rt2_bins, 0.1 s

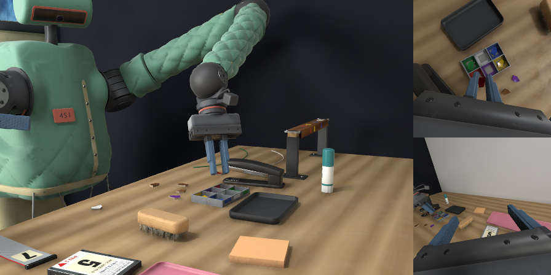R 645 -536 201, 84 53 -9, 54 -83 17, 110. L 706 -79 55, 30 -27 -91, -67 -74 0, 17. Camera 1185 -866 258, -54 83 -14, 84 54 -1

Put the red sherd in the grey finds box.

0 128 128 128 128 128 128 0 130 129 126 128 128 124 223
